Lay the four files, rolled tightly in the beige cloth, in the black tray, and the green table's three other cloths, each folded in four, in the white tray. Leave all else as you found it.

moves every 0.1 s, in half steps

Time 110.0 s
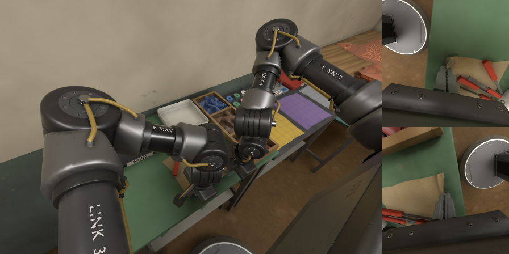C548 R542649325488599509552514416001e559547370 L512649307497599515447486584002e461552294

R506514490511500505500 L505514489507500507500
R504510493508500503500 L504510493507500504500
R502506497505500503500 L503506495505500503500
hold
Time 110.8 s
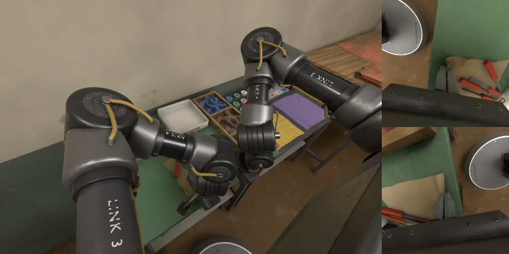C548 R543651323484598515552521417001e551550364 L513651305493598520448480583002e465554296

L500500496
R500500500499500497500 L504502490498500499500
R503500499498500496500 L504502486497500498500
R503500499497500498510 L505502484497500498510
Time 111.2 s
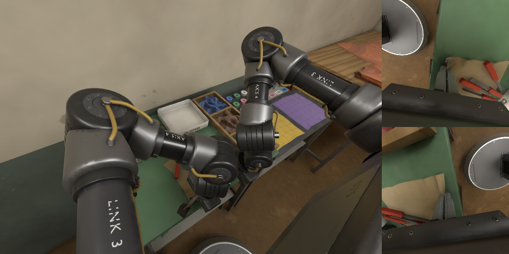C548 R544651323485598514552520417001e552550365 L513651304494598519447481583002e465554296

R503500499497500498507 L506500487498500499506
R504500498498500496513 L504500490498500499512
L503498495
R499498497497500498517 L502498497500500500514
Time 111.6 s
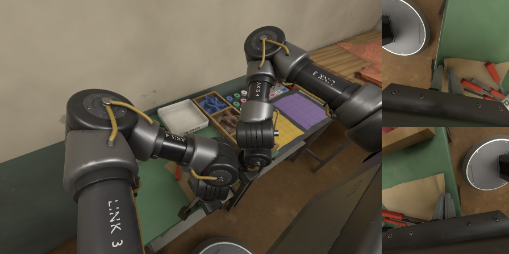C548 R544651323487598512553517417005e553550366 L514651302495598518447482583014e465554296

R500494500494500494500 L501494498497500501500
R501488503490500489503 L501486498493500500505
R500478507488500485500 L500476500488498500500
R496468510486500484503 L497468501484498499505e490464494
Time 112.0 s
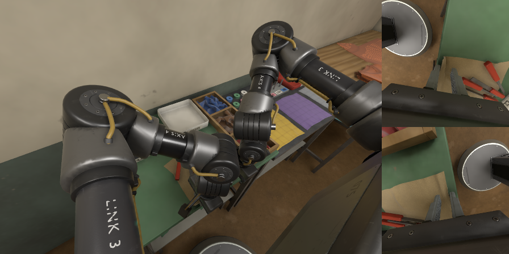C548 R544649324494600506554508416021e559547369 L514648301495599514447486583026e465552296

R497462512489500488500 L493464500485500498500e488462490
R499460516493502493500 L490464501489502498500
R512458529498508496500 L484464506492506497500
R524456544499516497500e566450519 L473464513495512497500
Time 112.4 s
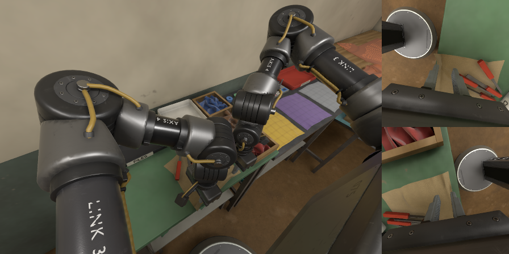C548 R544641326500600500553500415024e569538373 L513642302496600506447493585031e461544293

R538452560500522500500e593450521 L463464521495518497500
R549448572500528500503e620452524 L452462526495522497500
R558450577500530500500e632460520 L448464529496524500500
R556452579500532500504e631466510 L447466530498526499503
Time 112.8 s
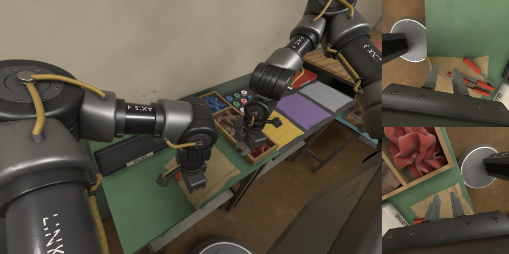C548 R554630342500600500535500406027e592528377 L503633307499600502461498592031e452538287

R554456575500530500500 L450470530498524499500
R548462566500526500500 L454474528498520499500
R535472549501520498500 L467482519498516499500
R524482532501514498500 L477488514498512499500
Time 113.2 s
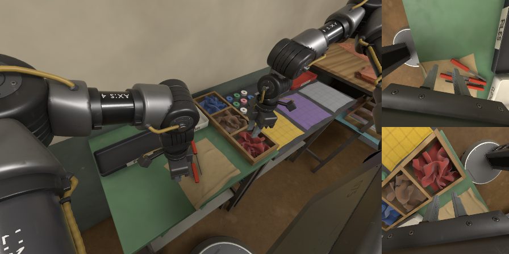C548 R565622355500600500516500401028e615524376 L494628313500600500476500597034e447534282

R512490515 L487494506
L494498501
hold
R500500500500502500500
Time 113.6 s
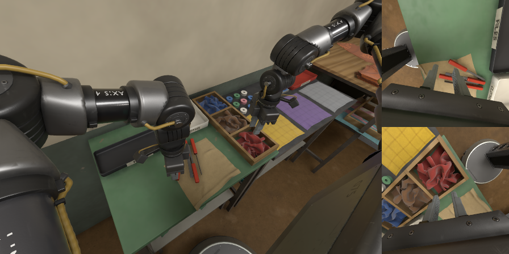C548 R566620357500600500514500401028e617524376 L492627314500600500478500598034e446533281

R500500500
R500500500500500500500
hold
L500500500500498500500
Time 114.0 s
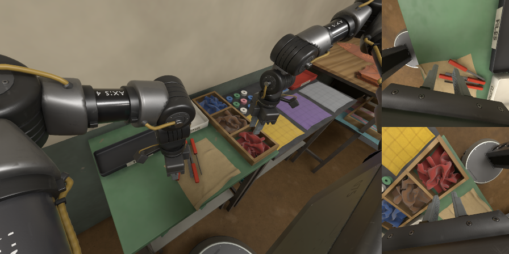C548 R566620357500600500513500401028e618524376 L492627314500600500478500598034e446533281

L501502503500494500500
L501506506500490500500
L502508508500486500500
L501508510500480500500
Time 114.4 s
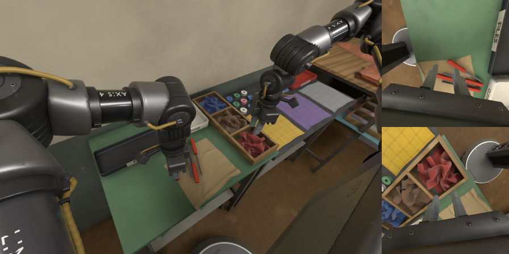C548 R566620357500600500513500401028e618524376 L493628315500600500470500595034e447534282

L501510513500476500500
L502512515500472500500
L502514515500470500500
L503516518500468500500
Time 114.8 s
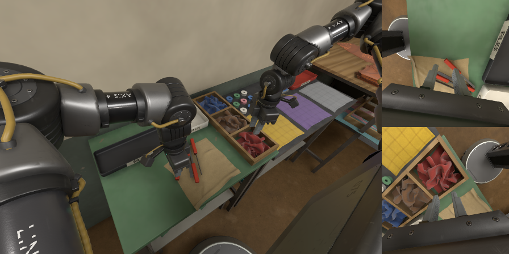C548 R566620357500600500513500401028e618524376 L493631318500600500451500587034e448538284

L503516518502466501500
L504518519500464500500e513514513
L503518521500462500500
L503518521500460500500
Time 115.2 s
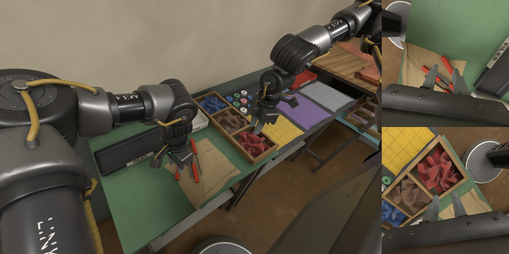C548 R566620357500600500513500401028e617524376 L494635323500600500429500571034e450541286

L501518520500460500500
L501518520500462500500e514512511
L503518521500462500500e520498513
L503518521500462500500e520502513
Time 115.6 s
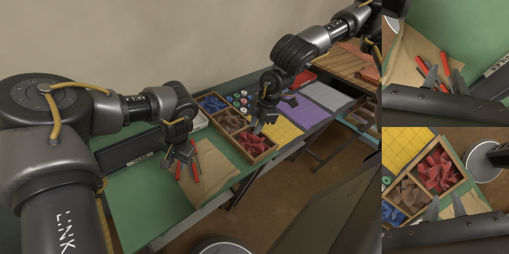C548 R566620357500600500513500401028e617524376 L494639327500600499412500548034e454544289

L501516520502464501500
L503516518502466501500
L502514515500468500500
L503514514500472500500
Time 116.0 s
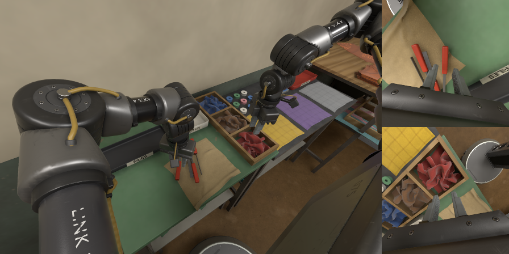C548 R566620357500600500513500401028e618524376 L495642331500600500403500525034e456547291

L503512514500476500500
L502510511500480500500
L502506508500482500500
L500504507500488500500
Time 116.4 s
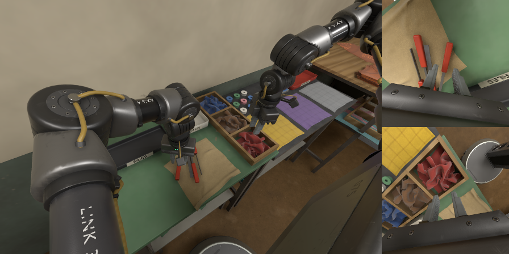C548 R566620357500600500513500401028e618524376 L495644333500600500401500510034e458550292

L500504504500492500500
hold
hold
hold
L500504500
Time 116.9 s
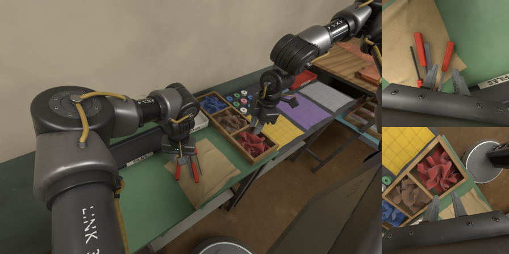C548 R566620357500600500513500401028e618524376 L495644334500600500400500508034e458551292

L500510500500500500496
L500518500
L500522500502500501495
L502524501
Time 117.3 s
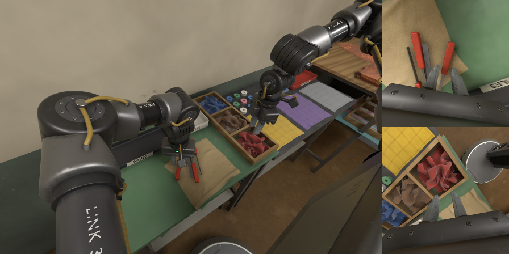C548 R566620357500600500513500401028e618524376 L495648334500600500400500508028e458553293

L502522501
L502518501
L499514502
hold
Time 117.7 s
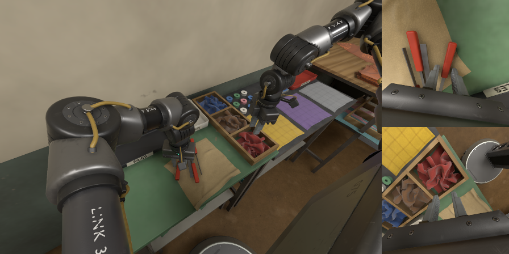C548 R566620357500600500513500401028e618524376 L495652334499600500400499508028e459556293

L500502500500500500497
L500500500500500500497
hold
hold
hold
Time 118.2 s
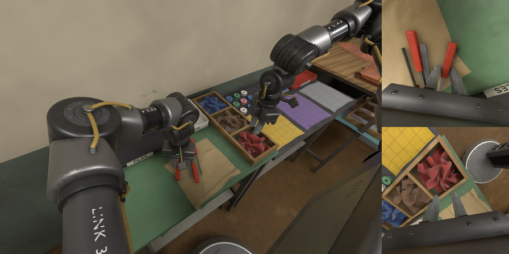C548 R566620357500600500513500401028e618524376 L495652334499600500400499508025e459557293

L501500498501500498482
hold
hold
L500500500
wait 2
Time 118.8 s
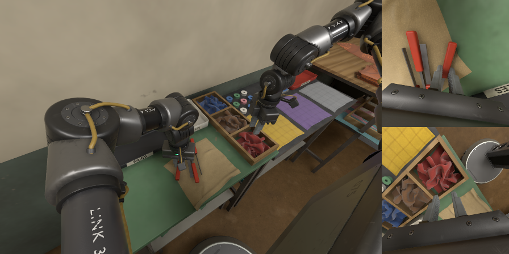C548 R566620357500600500513500401028e618524376 L495652334500600500400500508015e459557293

L499488497
L500476496499500502500
L499470494e498470499
L499468494
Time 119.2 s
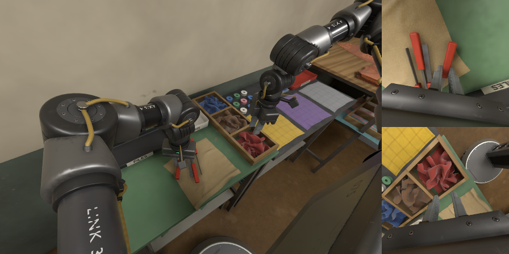C548 R566620357500600500513500401028e617524376 L495648334499600500400499508015e458553293

L495478492498502499500
L489490491498506499500
L480496487500512500500
L472498480500516500500
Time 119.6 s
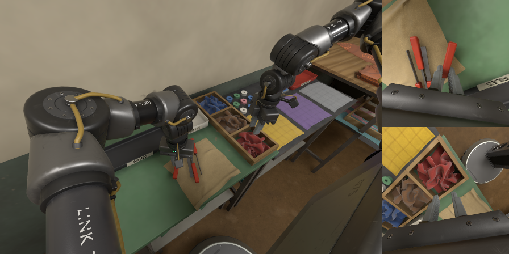C548 R566620358500600500513500401028e617524376 L493645332500600500401500513015e456550291

L467500474500522500500
L461500468500528500500
L456498465500532500500
L452498464500534500500
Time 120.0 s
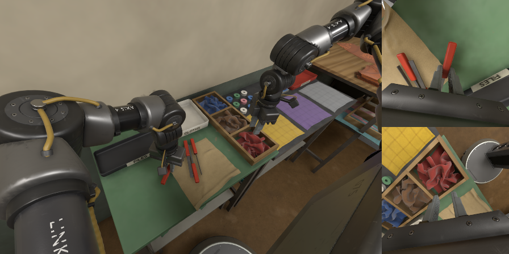C548 R566620357500600500513500401028e617524376 L485645325500600500405500532015e448549286

L450498463500536500500
L450500463500536500500e460480463
L450500463500536500500
L452498464500534500500
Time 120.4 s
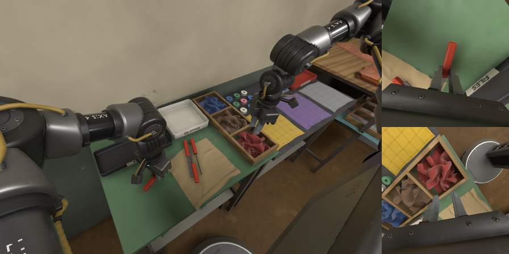C548 R566621357500600500513500401028e618524376 L474645318500600500417500555015e439546278

L454498464499532502500
L458500466499530502500
L462500474500526500500
L469500478498522499500
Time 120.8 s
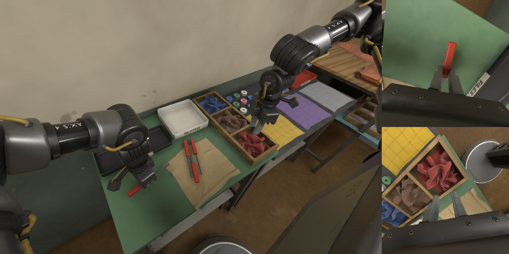C548 R566620357500600500513500401028e618524376 L465645311499600500431499572015e432544271

L476500482500516500500
L483502486500510500500
L487510491500506500500
L490518494
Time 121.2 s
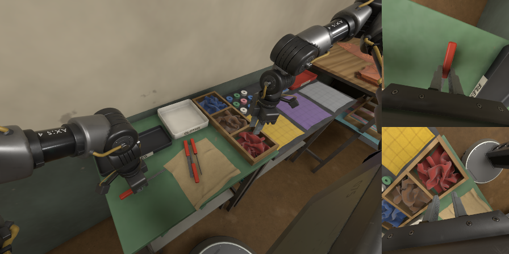C548 R566620357500600500513500401028e618524376 L461645308500600500437500578015e429544267

L490524496500502500500
L492526497500504500500
L495522497
L497516498e502506504
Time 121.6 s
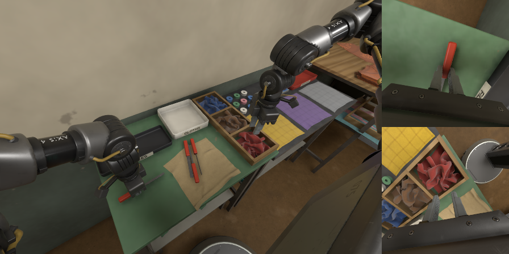C548 R566620357500600500513500401028e618524376 L459651308500600500439500580015e429548267

L497508498
hold
hold
hold
L502500501500500500510
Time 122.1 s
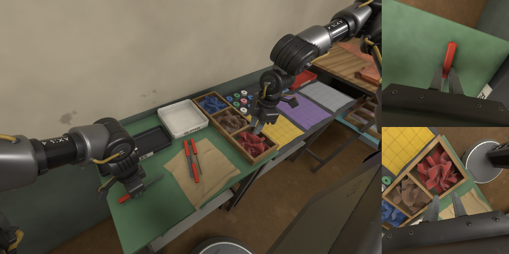C548 R566620357500600500513500401028e618524376 L459652307500600500439500580015e429548267

hold
R500500500
L500498500
L502488501
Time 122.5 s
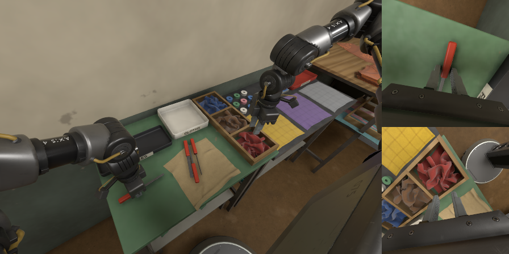C548 R566620358500600500513500401028e618524376 L459652307500600500439500580025e429548267

L503476499500498500500
L504466500500496500500
L506462499500494500500
L509470501500492500500
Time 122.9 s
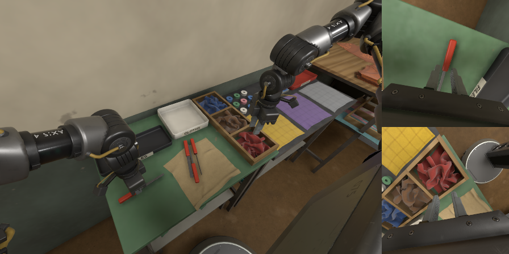C548 R566620357500600500513500401028e617524376 L460645308500600500437500577025e429544266

L512486503500492500500
L520494506500488500500
L528494508500482500500
L538496510500476500500
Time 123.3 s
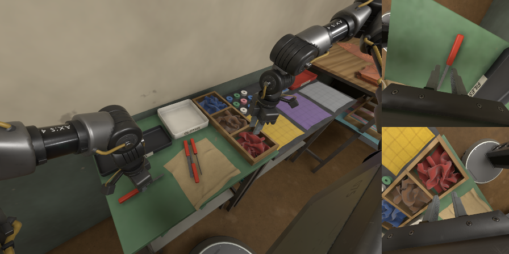C548 R566620357500600500513500401028e617524376 L465643309500600500429500570025e430543268

L546496510500474500500
L552496512500470500500
L554496513500468500500e531500534
L560498514500466500500e534498536
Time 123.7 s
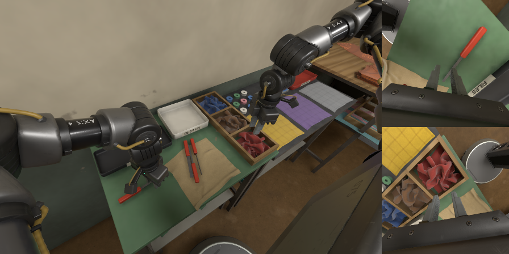C548 R566620357500600500513500401028e617524376 L476643311499600500415499552025e436544274

L563496517500464500500
L564498515500464500500
L563498517501462498500
L561498515501462498500
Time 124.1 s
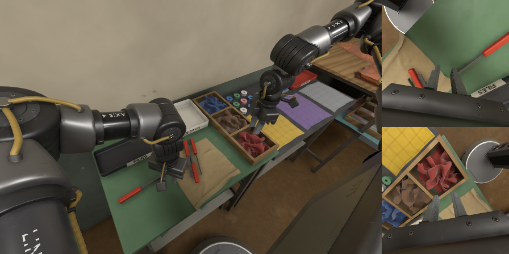C548 R566620358500600500513500401028e617524376 L489642315500600501404500527025e444545282

L561498515500464500500
L561498513498466499500
L556498512500468500500
L550500511500470500500
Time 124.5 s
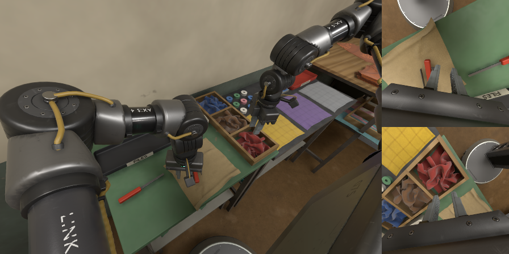C548 R566620358500600500513500401028e617524376 L502642317499600500400499503025e453547289

L547500509500474500500
L536500507500478500500
L530502505500482500500e526498514
L526510504500484500500e519508512
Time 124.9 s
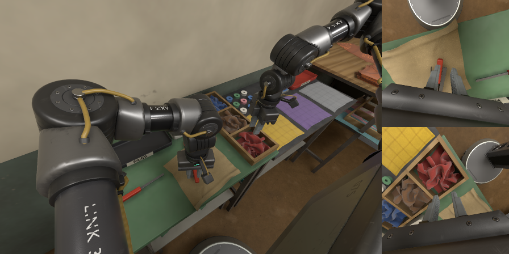C548 R566620357500600500513500401028e617524376 L510642319499600500401499487025e460549293

L521518504500486500500e511538509
L515522502500490500500e501558506
L512522500501492498500e499556502
Le499536502
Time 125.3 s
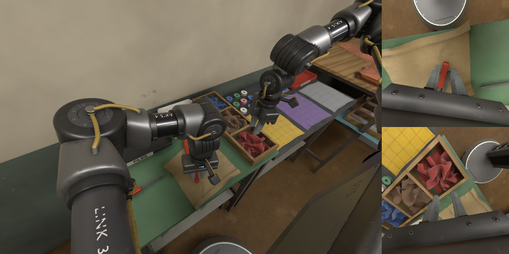C548 R566620358500600500513500401028e618524376 L513646319500600500402500479025e461558294

hold
hold
L500500500
hold
L500506500
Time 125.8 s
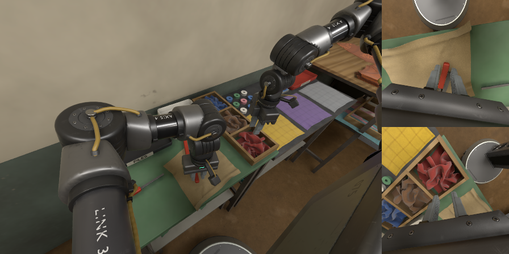C548 R566620358500600500513500401028e617524376 L513647319500600500402500479025e461560294

L501510498499502502500e505494503
Re498498499 L499518497e507492504
L501520498500502500500e507494504
L500518500e502504501
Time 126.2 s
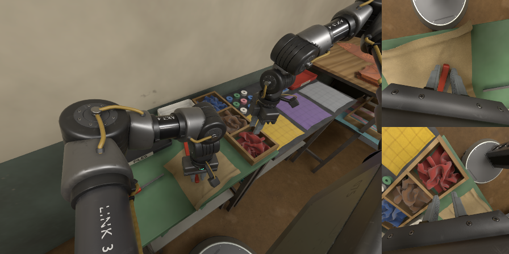C548 R566620358500600500513500401028e617523376 L513649319499600500402499480025e463559295

L499518497500502500500e502514501
Le502502501
hold
hold
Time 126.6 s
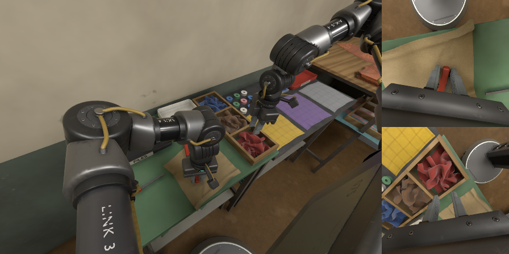C548 R566620358500600500513500401028e617524376 L513652319500600500402500481025e463560295

hold
L498500499500500500482
hold
hold
